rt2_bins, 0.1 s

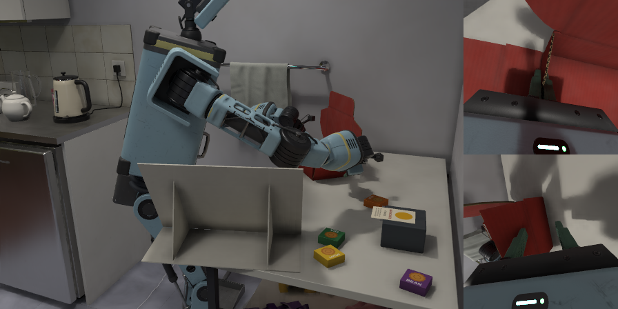R 599 -66 74, 11 80 -58, 6 -59 -81, 57. L 576 237 23, 55 6 -84, 10 -100 -1, 2. Base. Camera -4 -1497 641, 12 94 -32, 99 -14 -3

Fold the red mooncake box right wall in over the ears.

0 127 134 127 133 128 128 59 128 128 128 128 128 128 255 128 128 128
